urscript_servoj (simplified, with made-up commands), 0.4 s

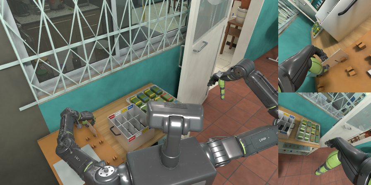R joints 23 104 20 112 105 -90 26, 345 -401 450, 0 0 -100, 100 0 0, 96, tips 15 -12 123, 21 106 124, 4 106 125, -13 107 122, -28 104 102. L joints 68 33 -64 38 106 -63 -80, 652 281 77, 17 -1 -98, -38 92 -8, 18, tips 15 -30 124, 24 -63 125, 7 -64 125, -10 -40 66, -21 -39 60. Torso joints 337. Base. Camera -328 207 1089, 75 -21 -62, -28 -96 -1
right: servoj([0.4010, 1.8125, 0.3488, 1.9497, 1.8244, -1.5732, 0.4511])
right: rq_move(0)
right: set_thumb([0.015, -0.012, 0.123])
right: set_index([0.021, 0.106, 0.124])
right: set_middle([0.004, 0.106, 0.125])
right: set_ring([-0.013, 0.107, 0.122])
right: set_little([-0.028, 0.104, 0.102])
left: servoj([1.1930, 0.5740, -1.1100, 0.6583, 1.8582, -1.0943, -1.3961])
left: rq_move(207)
left: set_thumb([0.015, -0.030, 0.124])
left: set_index([0.024, -0.063, 0.125])
left: set_middle([0.007, -0.064, 0.125])
left: set_ring([-0.010, -0.040, 0.066])
left: set_little([-0.021, -0.039, 0.060])
set_torso([0.337])
set_base([0.000, 0.000, 0.0000])

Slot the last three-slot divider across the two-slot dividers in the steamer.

right: servoj([0.4020, 1.8110, 0.3480, 1.9508, 1.8232, -1.5737, 0.4515])
left: servoj([1.1889, 0.5739, -1.1274, 0.6529, 1.8819, -1.0790, -1.4128])
left: rq_move(213)
left: set_thumb([0.015, -0.033, 0.124])
left: set_index([0.023, -0.060, 0.125])
left: set_middle([0.007, -0.061, 0.125])
set_base([0.000, 0.000, -0.0004])
